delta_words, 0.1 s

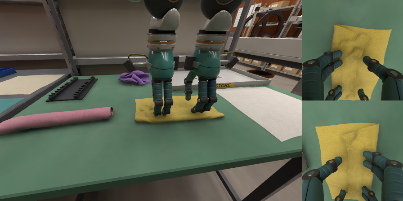R 127 174 277, 0 100 5, 15 5 -99, 45, tips 0 -32 145, 12 31 146, -12 30 146. L 20 173 263, -1 100 4, -16 -4 99, 45, tips 0 31 145, 12 -30 146, -12 -30 147. Base. Head -9 31. Camera 202, 0 52 85, 100 0 0

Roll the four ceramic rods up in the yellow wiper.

R near 5 close 1t500500500i500500500m500500500 L right 1 near 6 open 1t500500500i500500500m500500500 B500500500
